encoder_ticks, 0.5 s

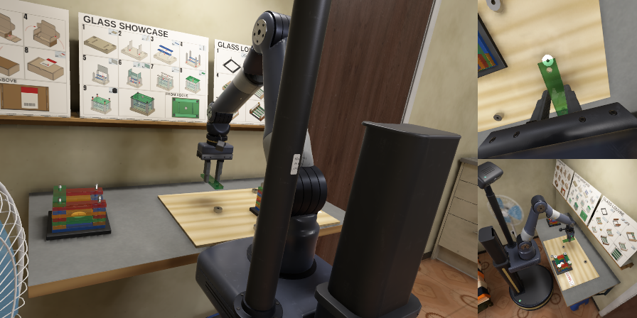R joints 3 31 96 0 52 0, 475 -24 108, 1 0 -100, 6 100 0, 29. Torso joints 527. Base. Camera -428 488 463, 80 -54 -26, -52 -84 14
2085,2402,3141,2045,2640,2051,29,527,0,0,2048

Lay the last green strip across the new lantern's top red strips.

1891,2398,3114,2048,2673,2245,19,527,0,0,2048
